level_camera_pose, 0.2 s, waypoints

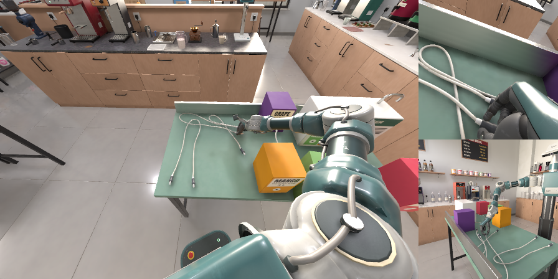R 177 666 565, -29 96 2, 22 5 97, 3, tips 16 34 122, 16 61 123, 7 44 69, -10 41 61, -21 40 55. Base. Camera 686, 0 80 61, 100 0 0
R544667391471596502522505597003t500500500i500500500m500500500r500500500l500500500 B500500500

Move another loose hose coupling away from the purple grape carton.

R544667391472596501522506597002t500501500i500499500r500499500
